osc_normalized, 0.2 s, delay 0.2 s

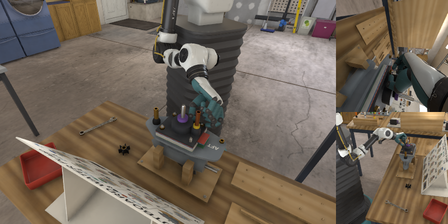R 474 -343 199, 38 -61 -69, 85 53 0, 8, tips 17 30 106, 18 64 108, 6 43 74, -10 40 66, -22 39 59. Base. Camera 797 -609 562, -71 35 -61, 44 90 1

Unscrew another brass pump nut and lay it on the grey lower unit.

[-0.010, 0.005, 0.002, -0.004, 0.015, -0.501, 0.82, 0.000, 0.000, 0.000, 0.000, 0.000, 0.000, 0.000, 0.000, 0.000, 0.000, 0.000, 0.000, 0.000, 0.000, 0.000, 0.000, 0.000, 0.000]
